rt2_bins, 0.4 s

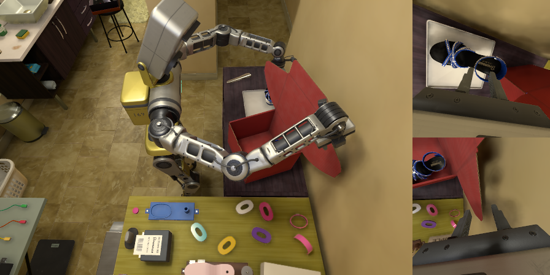R 626 -315 441, 44 11 -89, 87 20 45, 46. L 607 189 192, 11 -28 -95, -1 -96 28, 34. Base. Camera 215 -675 1113, -2 53 -85, 100 -6 -5

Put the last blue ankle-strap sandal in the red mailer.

0 128 128 128 128 128 128 149 133 127 94 128 126 127 175 128 128 128
